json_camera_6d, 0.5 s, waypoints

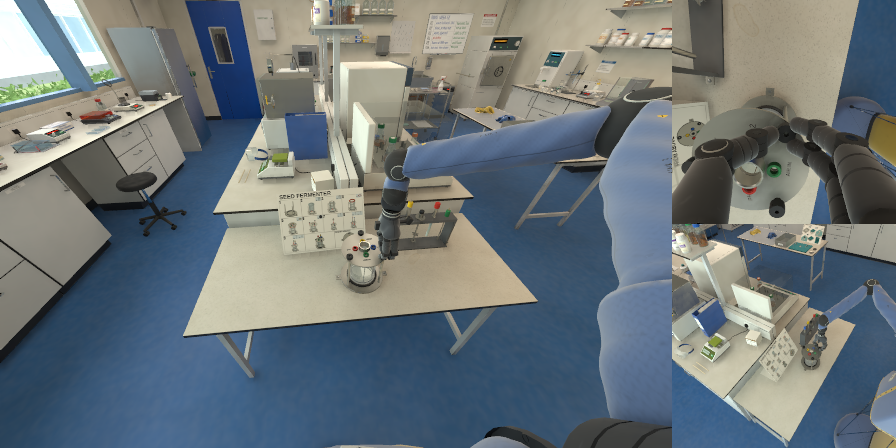R 184 106 861, 1 76 65, 14 64 -76, 11, tips 0 -18 175, 15 17 178, -15 14 177. Base. Camera 1641, 0 -76 -65
{"arm": {"position": [0.184, 0.106, 0.861], "rotation": [0.990, -0.097, 0.099, 0.138, 0.641, -0.755], "gripper": 0.011, "thumb": [0.000, -0.018, 0.175], "index": [0.015, 0.017, 0.178], "middle": [-0.015, 0.014, 0.177]}, "base": [0.000, 0.000, 0.000]}

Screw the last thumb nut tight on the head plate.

{"arm": {"position": [0.186, 0.105, 0.862], "rotation": [0.663, 0.480, -0.574, -0.748, 0.433, -0.502], "gripper": 0.000, "thumb": [0.000, 0.004, 0.164], "index": [0.015, -0.004, 0.170], "middle": [-0.015, -0.004, 0.170]}, "base": [0.000, 0.000, 0.000]}
